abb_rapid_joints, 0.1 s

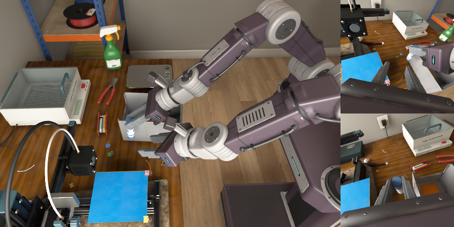R joints -17 39 92 -80 16 96, 652 -76 194, 74 -6 -67, -8 -100 -1, 26. L joints -5 28 107 90 22 -111, 588 45 226, 63 -43 -65, -57 -82 -1, 44. Torso joints 604. Camera 548 478 849, -3 -66 -75, -100 4 1
T_ROB_R: MoveAbsJ [-17.5,39.0,92.4,-80.4,16.2,95.6], vmax, fine, tool0;
T_ROB_R: g_MoveTo 26.1;
T_ROB_L: MoveAbsJ [-4.7,27.5,106.9,89.7,22.2,-110.6], vmax, fine, tool0;
T_ROB_L: g_MoveTo 44.1;
Set_torso [603.9];

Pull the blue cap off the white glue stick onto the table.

T_ROB_R: MoveAbsJ [-10.9,35.8,93.7,-84.7,1.5,86.2], vmax, fine, tool0;
T_ROB_R: g_MoveTo 14.4;
T_ROB_L: MoveAbsJ [-10.5,33.3,102.2,98.3,18.3,-115.2], vmax, fine, tool0;
